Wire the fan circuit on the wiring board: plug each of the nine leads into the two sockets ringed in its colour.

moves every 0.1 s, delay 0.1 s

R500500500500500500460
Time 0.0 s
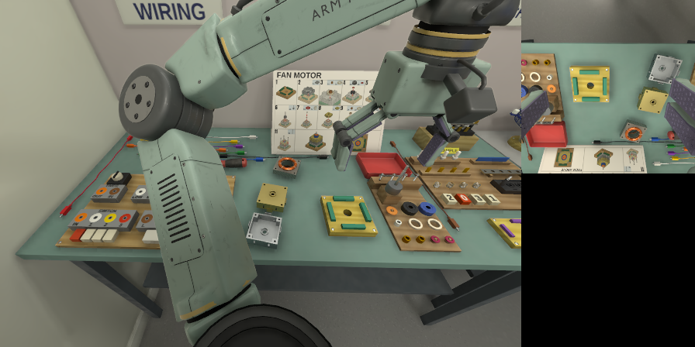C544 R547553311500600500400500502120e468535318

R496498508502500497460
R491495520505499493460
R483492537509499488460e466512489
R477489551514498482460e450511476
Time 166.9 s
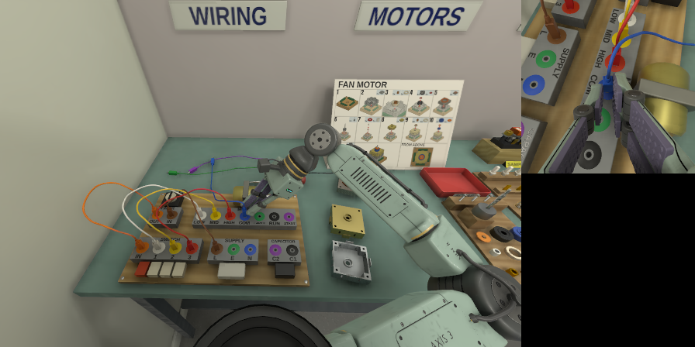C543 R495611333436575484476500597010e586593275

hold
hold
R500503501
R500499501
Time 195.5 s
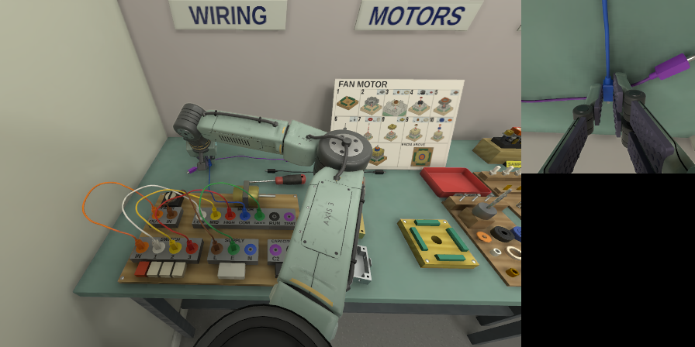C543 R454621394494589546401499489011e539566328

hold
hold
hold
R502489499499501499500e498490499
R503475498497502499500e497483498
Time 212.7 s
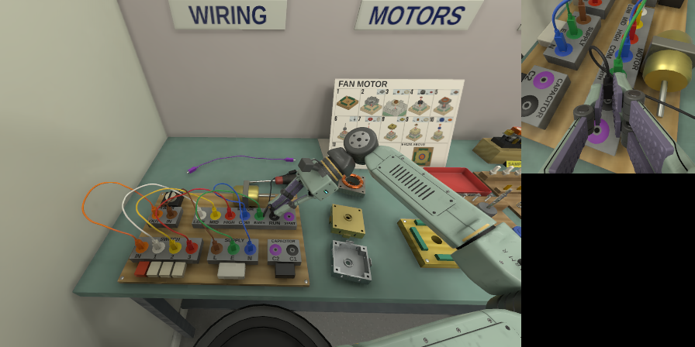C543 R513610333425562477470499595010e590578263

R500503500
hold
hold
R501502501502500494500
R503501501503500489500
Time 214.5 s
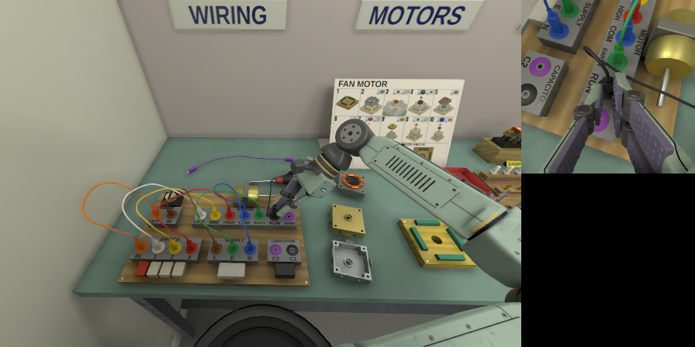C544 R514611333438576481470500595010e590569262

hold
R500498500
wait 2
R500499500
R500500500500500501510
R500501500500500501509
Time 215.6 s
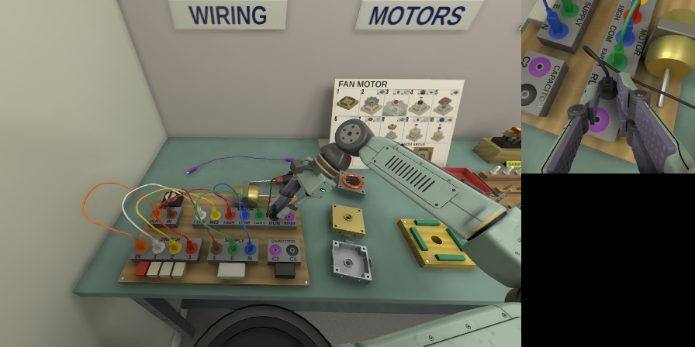C544 R514611333438576481470499595019e590569263

R515478506500501498500
R524464512502502492500e495470500
R526456520504504486500e489454505
R518464537505507479500e485461524
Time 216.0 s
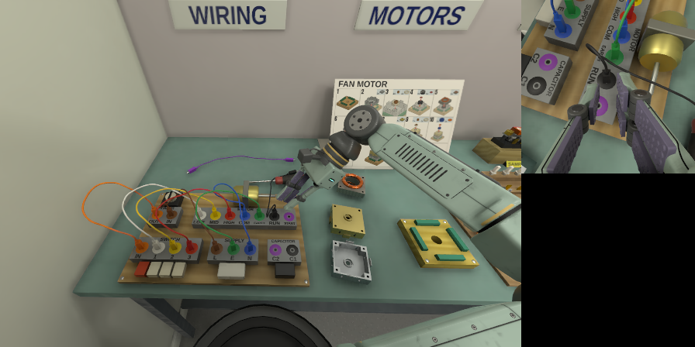C544 R520603336442579483471500596019e589563262

R507480554506508474500e479470545
R501491565506509472500e473476558
R500495567505509471500e467481562
R500499565504509471500e460484562
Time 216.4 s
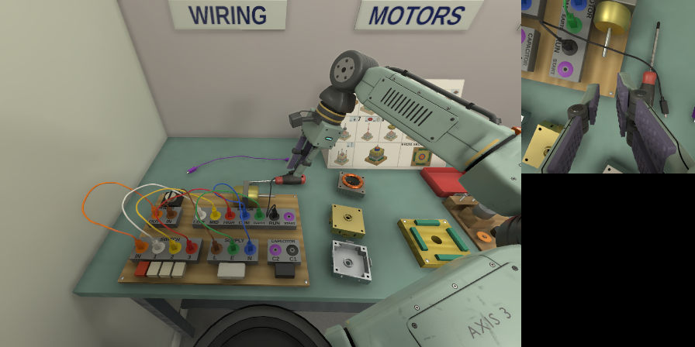C544 R525592356471595494482500598019e580549278

R500504566504509471500
R499513565504509470500
R499523558503509471500
R499532547502508473500
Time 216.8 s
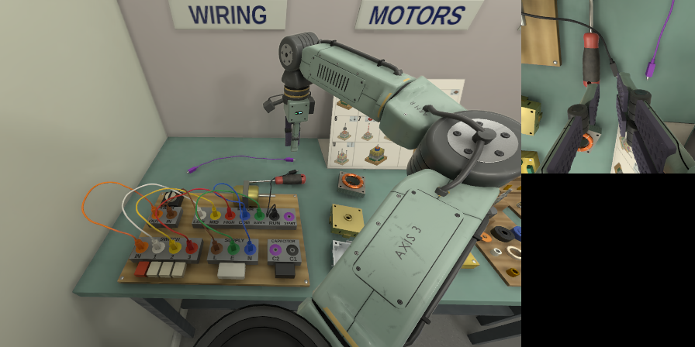C544 R525593383511599500495501600019e561543304

R499538537501507476500e454512540
R499535526501505483500
R500526517501502490500
R501516508501501495500
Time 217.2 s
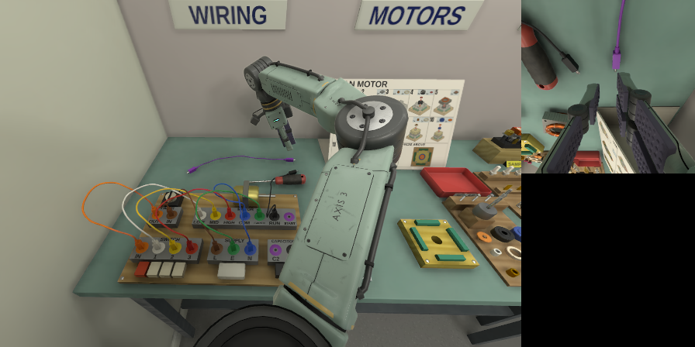C544 R524606399541591497505501600019e542547321

hold
hold
hold
R500507500
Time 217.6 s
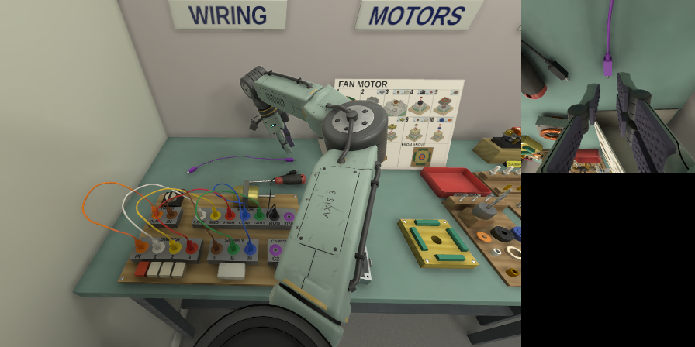C544 R524610401545589498506500600019e540550323

R501514501
R501519501
R501517501
R500515500
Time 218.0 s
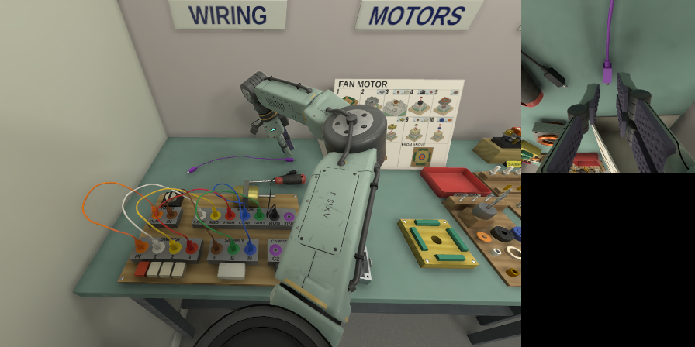C544 R525615401545589498506499600019e540552323

R500512500e500503501
R500509500
R500506500
hold
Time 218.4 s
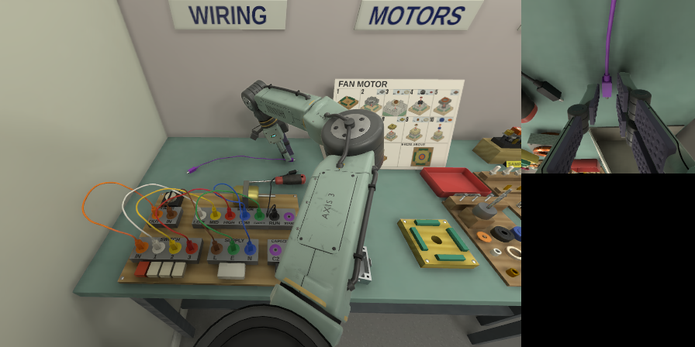C544 R525620401545589498506499600019e541554324

hold
R500502500500500500481
hold
hold
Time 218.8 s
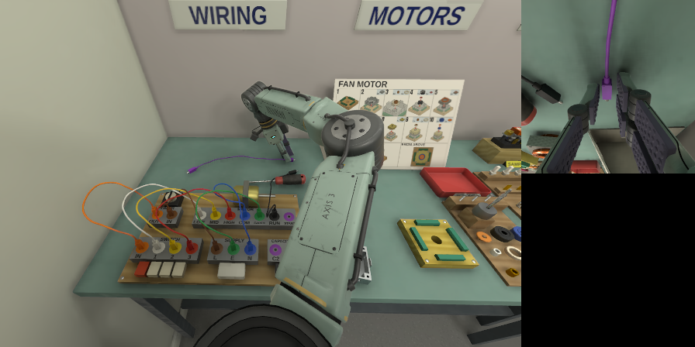C543 R525621401545589498506499600018e541554324

hold
hold
R500501499
hold
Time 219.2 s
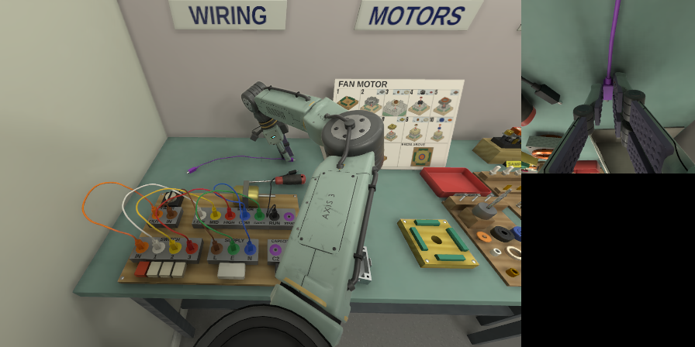C543 R525621401545589498506499600010e541554324

hold
R498488499499500501500
R497474499499500503500
R495456499501501511500e506482490
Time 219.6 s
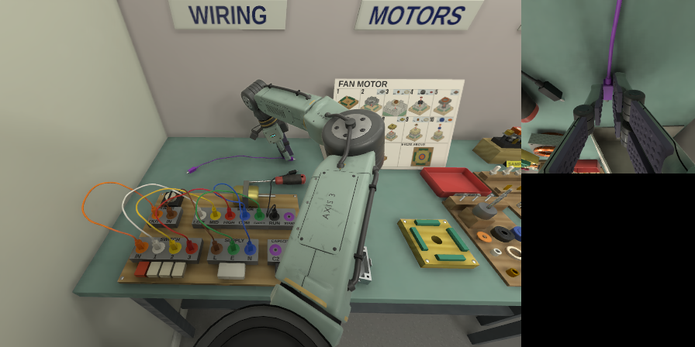C544 R524618401544590498506500600010e541554324

R495447498502502520500e514480484
R497446497502503527500e520486482
R499447497502504531500e523493481
R502450497503504532500e523498483
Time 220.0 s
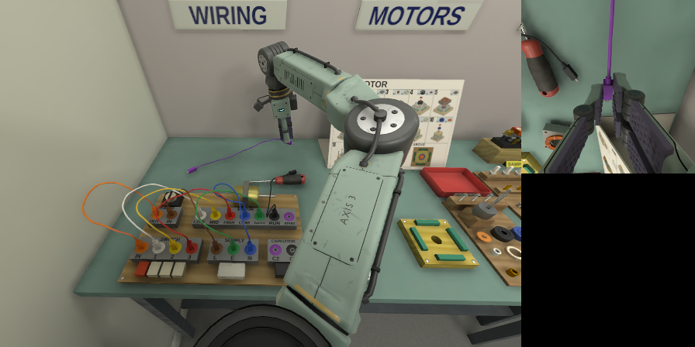C543 R522597400515599499509499600010e546547318

R505452496504504531500e523502484
R508453494504504531500e523505484
R512453493504504532500e523508484
R515454492505504533500e523510485
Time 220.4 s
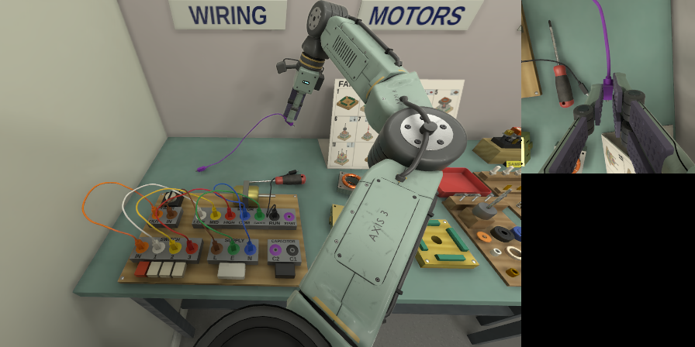C544 R525576398471596505515499599010e555547311

R517455491506503532500
R520456488506503531500
R520465484505501528500
R514500481503498520500
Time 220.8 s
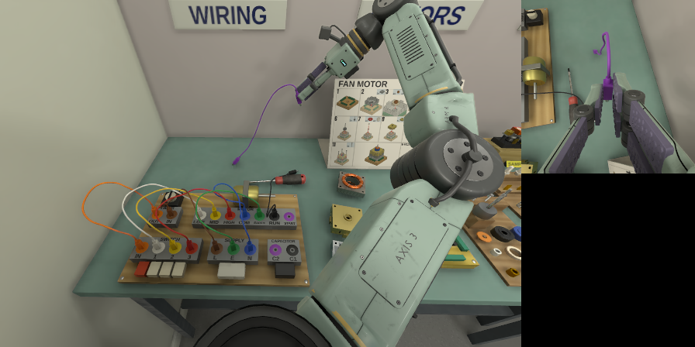C544 R532557393434573515520499598010e565552305

R505537477501494511500e530539477
R497552468500491504500
R494547457500490501500
R493534448500490500500e524529464
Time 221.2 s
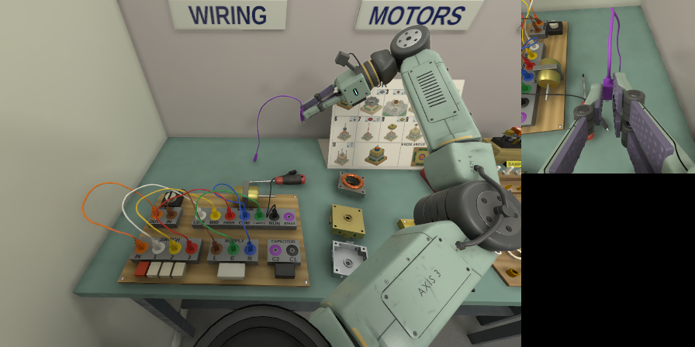C544 R534570382423563510512499599010e577566295

R492526441499490500500e522525460
R491520438499489500500e518522460
R491519436499489500500e515522460
R492519436499489500500
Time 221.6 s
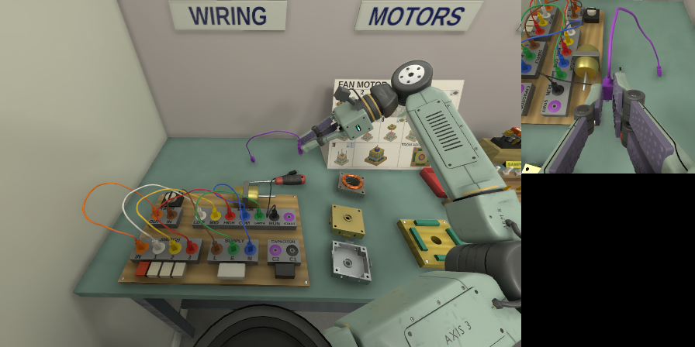C544 R530581358422563499498498600010e586578278

R492519437499489500500
R491518437499489500500e506522462
R490519436499489499500e504520460
R488523439499489499500e501523463
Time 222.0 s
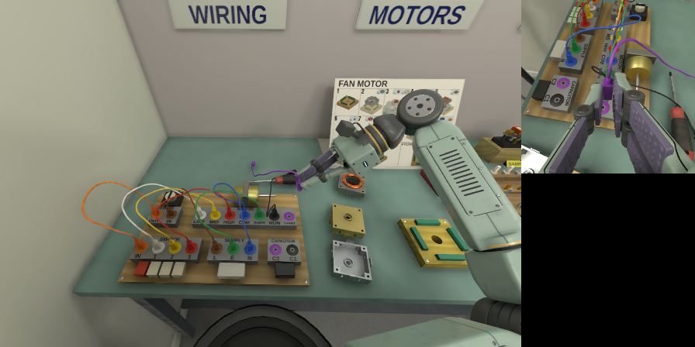C544 R527588332423563488484498599010e590587261

R485529444499490500500e498527466
R478533461499492500500e496527478
R472534478499494500500e496522490
R472527488e496517499
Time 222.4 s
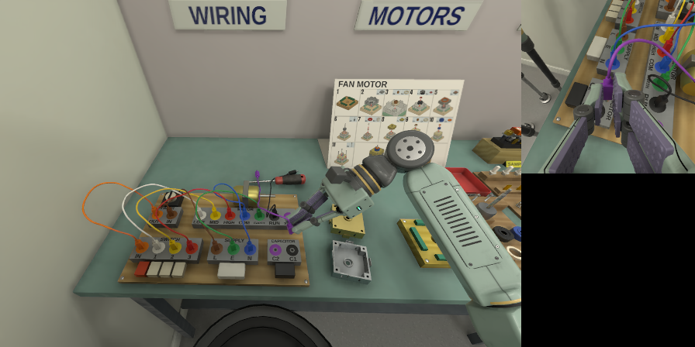C543 R519600312425563479472499596010e590598247

R477515492e498510498
R487506495
R495502498
hold
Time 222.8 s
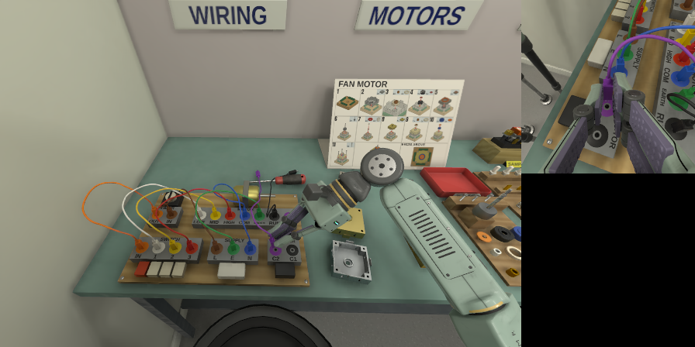C543 R511605309426563477470499595010e589602246

hold
hold
hold
hold
